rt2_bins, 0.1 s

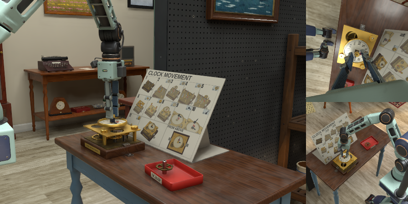R 485 186 136, 1 1 -100, 81 59 1, 30. Base. Camera -32 -847 395, 55 81 -19, 83 -56 1

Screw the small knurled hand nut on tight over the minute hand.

0 128 129 128 128 127 172 199 128 128 128
